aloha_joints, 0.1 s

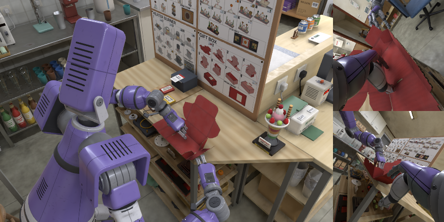R joints 12 37 11 114 110 -56 -71, 413 -191 886, 36 57 -74, 38 63 68, 79, tips 15 0 124, 24 93 125, 6 94 126, -10 40 66. L joints 76 42 -61 110 67 -56 -39, 496 47 866, 36 -1 -93, -2 100 -1, 37, tips 12 -11 124, 15 -83 125, 6 -43 74, -10 -40 66. Torso joints 414. Base. Camera -55 -660 1800, 42 62 -66, 80 -60 -6
[1.331, 0.732, -1.062, 1.917, 1.162, -0.983, -0.680, 0.38, 0.012, -0.011, 0.124, 0.015, -0.083, 0.125, 0.006, -0.043, 0.074, -0.010, -0.040, 0.066, 0.204, 0.652, 0.200, 1.982, 1.916, -0.979, -1.242, 0.82, 0.015, 0.000, 0.124, 0.024, 0.093, 0.125, 0.006, 0.094, 0.126, -0.010, 0.040, 0.066, 0.414, 0.000, 0.000, 0.000]

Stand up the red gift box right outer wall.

[1.317, 0.727, -1.073, 1.896, 1.163, -0.974, -0.693, 0.23, 0.019, -0.017, 0.124, 0.017, -0.079, 0.126, 0.006, -0.043, 0.074, -0.010, -0.040, 0.066, 0.368, 0.778, 0.087, 1.962, 1.888, -1.057, -1.123, 0.74, 0.015, 0.005, 0.124, 0.024, 0.089, 0.125, 0.006, 0.090, 0.126, -0.010, 0.040, 0.066, 0.413, 0.000, 0.000, 0.000]
